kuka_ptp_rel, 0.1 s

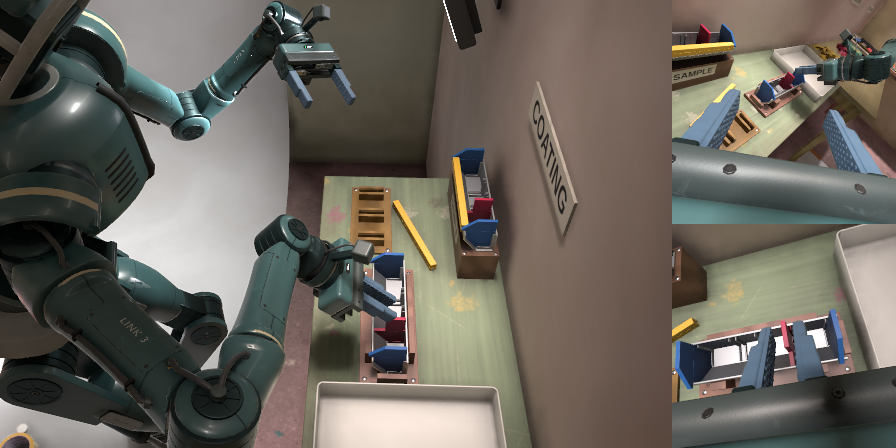R joints 86 58 -102 129 -148 80 96, 483 -244 111, 70 -18 -69, -25 -97 -1, 19. L joints 29 23 1 109 -89 86 -22, 474 131 240, 23 -94 -26, -91 -31 29, 82. Torso joints 355. Base. Camera 295 -783 891, 14 68 -72, 98 -22 -1

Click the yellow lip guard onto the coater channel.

R: PTP_REL {A1 1.36, A2 6.06, A3 0.59, A4 1.47, A5 2.01, A6 -4.82, A7 -6.26}
L: PTP_REL {A1 1.92, A2 -0.98, A3 -3.37, A4 -4.09, A5 -1.93, A6 -0.11, A7 -3.72}
L: GRIP(42.5)
